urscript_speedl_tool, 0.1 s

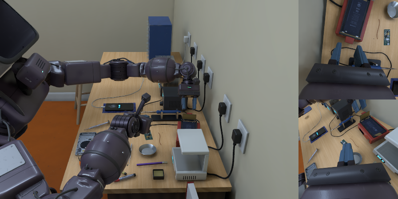R -7 583 922, 39 40 83, 89 7 -44, 0. L 190 650 1146, 0 77 -64, -100 -1 -1, 37. Camera 744, 1 47 88, 100 -1 0

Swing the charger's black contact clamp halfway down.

speedl(in_tool([0.045, 0.049, 0.192, -0.83, -0.33, 0.45]), a=5) # right
rq_move(254) # right
speedl(in_tool([0.000, 0.000, 0.000, 0.00, 0.00, 0.00]), a=5) # left
rq_move(155) # left
